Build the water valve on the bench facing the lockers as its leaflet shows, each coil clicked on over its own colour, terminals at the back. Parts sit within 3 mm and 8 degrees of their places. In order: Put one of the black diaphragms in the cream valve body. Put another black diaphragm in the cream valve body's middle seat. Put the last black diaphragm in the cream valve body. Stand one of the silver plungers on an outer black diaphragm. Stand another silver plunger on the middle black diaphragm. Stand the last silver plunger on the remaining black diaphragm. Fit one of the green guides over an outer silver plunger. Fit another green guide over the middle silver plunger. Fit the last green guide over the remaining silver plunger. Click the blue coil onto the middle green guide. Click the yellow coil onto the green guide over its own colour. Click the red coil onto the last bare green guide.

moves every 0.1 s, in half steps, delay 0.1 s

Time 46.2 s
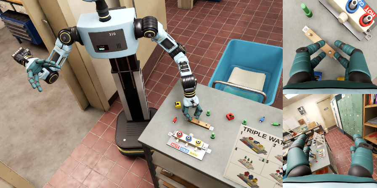C548 R367668443574507433435534432112t519434631i519566631m481566631r481434631e320731516 L531784453507591460402500482022t519519631i519481631m481481631r481519631e519743551

L500530500t500496500i500506500m500505500r500495500
L500528502
L500520502t500496500i500506500m500505500r500495500
Lt500496500i500506500m500505500r500494500
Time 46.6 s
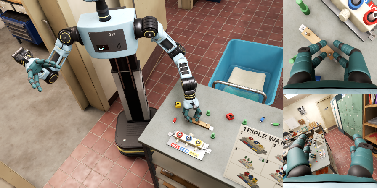C548 R367668443574507433435534432112t519434631i519566631m481566631r481434631e320731516 L531789453507591459402500482013t519515631i519486631m481485631r481515631e517744552

Lt500496500m500505500
L500502502t500498500i500501500m500502500r500499500
Lt500497499i500506498m500505498r500494498
Lt500495498i500511496m500510496r500490496
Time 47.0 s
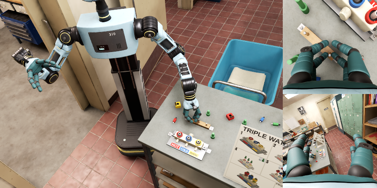C548 R367668443574507433435534432112t519434631i519566631m481566631r481434631e320731516 L531790453507591459402500482005t519511631i519490631m481489631r481511631e517744552

Lt500493497i500513494m500512495r500487494
Lm500512495
Lt500499500i500502499m500506498r500493497
Lt500501501i500498501m500503499r500497499
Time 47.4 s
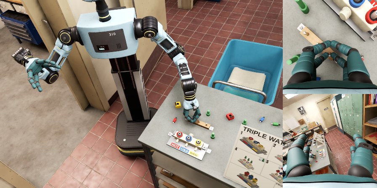C548 R367668443574507433435534432112t519434631i519566631m481566631r481434631e320731516 L531790453507591459402500482000t519509629i519496629m481490630r481509631e517744552

L500490502
L500472502
L495448495t500497499i500504498m500507497r500492497
L484422482500504500500t500494497i500509495m500512494r500488494
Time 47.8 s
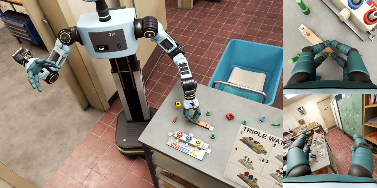C548 R367668443574507433435534432112t519434631i519566631m481566631r481434631e320731516 L531786453507591459402499482000t519509630i519495630m481489631r481510631e518743551

L469410458500506498500t500500501i500496501m500501500r500500501
L450420431500508498500
L435440411500510500500i500495502m500501501e509496398
L425462397500510500500t500501500r500499499e496496389
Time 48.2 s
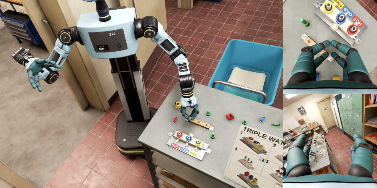C548 R367668443574507433435534432112t519434631i519566631m481566631r481434631e320731516 L524774443506591459401500486001t519509631i519492630m481489631r481511632e520743540

L425482397500510500500r500498499e484496391
L431496408500508500500e474498404
L443508428498508500500e473500426
L462516453m500502499r500497499
